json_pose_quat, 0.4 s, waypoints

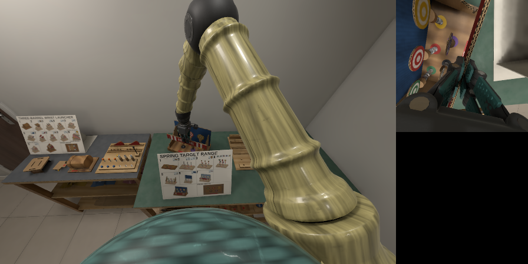R 734 30 984, -1 -1 -100, -90 43 0, 5. Base. Camera 131 -5 1665, 70 -5 -71, -8 -100 0
{"arm": {"position": [0.734, 0.030, 0.984], "rotation": [0.006, 0.534, -0.846, 0.002], "gripper": 0.005}, "base": [0.000, 0.000, 0.000]}

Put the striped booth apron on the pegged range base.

{"arm": {"position": [0.745, 0.038, 0.927], "rotation": [0.001, 0.534, -0.846, 0.002], "gripper": 0.000}}
